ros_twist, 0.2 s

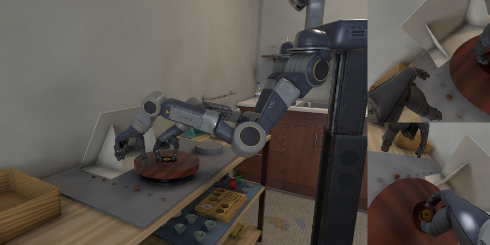R 569 117 89, -1 0 -100, 98 19 -1, 37, tips 15 21 124, 24 73 125, 7 73 126, -10 40 65, -22 40 57. L 642 300 137, 0 0 -100, -95 32 0, 92, tips 15 7 124, 24 -101 126, 6 -101 125, -10 -40 66, -22 -39 60. Base. Camera 269 1132 455, 22 -96 -20, -97 -22 1

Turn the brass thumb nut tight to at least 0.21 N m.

right_twist: {linear: {x: -0.001, y: -0.001, z: -0.003}, angular: {x: -0.02, y: 0.01, z: 1.92}}
right_gripper: {position: 0.037}
right_thumb: {thumb_x: 0.000, thumb_y: 0.000, thumb_z: 0.000}
right_index: {index_x: 0.000, index_y: 0.000, index_z: 0.000}
right_middle: {middle_x: 0.000, middle_y: 0.000, middle_z: 0.000}
right_ring: {ring_x: 0.001, ring_y: 0.002, ring_z: 0.007}
right_little: {little_x: -0.001, little_y: 0.000, little_z: 0.006}
left_twist: {linear: {x: 0.000, y: 0.000, z: 0.000}, angular: {x: 0.00, y: 0.00, z: 0.00}}
left_gripper: {position: 0.093}
left_thumb: {thumb_x: 0.000, thumb_y: 0.000, thumb_z: 0.000}
left_index: {index_x: 0.000, index_y: 0.000, index_z: 0.000}
left_middle: {middle_x: 0.000, middle_y: 0.000, middle_z: 0.000}
left_ring: {ring_x: 0.000, ring_y: 0.000, ring_z: 0.000}
left_little: {little_x: 0.000, little_y: 0.000, little_z: 0.000}
cmd_vel: {linear: {x: 0.000, y: 0.000}, angular: {z: 0.00}}
